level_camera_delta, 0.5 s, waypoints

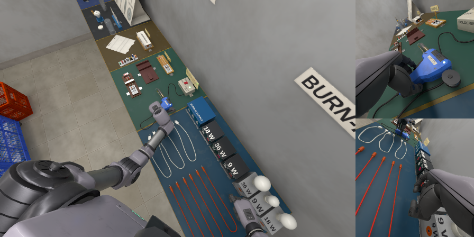R 278 792 -156, 0 100 5, -14 -5 99, 10, tips 15 29 109, 22 64 110, 5 44 74, -11 40 66, -27 38 59. L -126 861 397, 3 99 13, 53 10 -84, 42, tips 17 -27 124, 25 -95 127, 5 -73 127, -13 -70 122, -33 -72 110. Base. Camera 885, 0 93 36, 100 0 0

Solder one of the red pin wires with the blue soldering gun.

R500500500500500500501t500500500i500500500m500500499r500500499l500500500 L500500500500500500504t500503500i500497500m500497500r500497500l499497500
